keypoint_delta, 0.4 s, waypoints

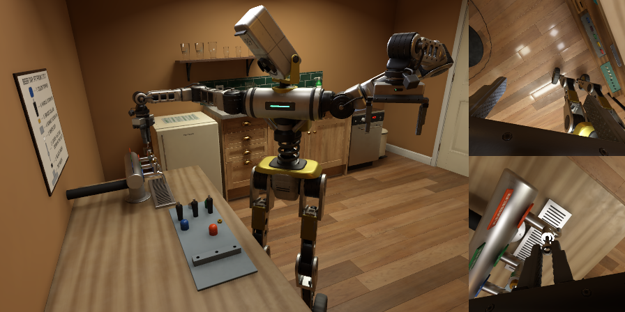R -455 397 1387, 0 100 0, 36 0 93, 14. L 416 218 765, 0 100 0, -91 0 41, 110. Base. Camera 641, -2 34 94, 100 5 0

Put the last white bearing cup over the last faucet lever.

R500508500502500505498500495 L500500500 B500500500
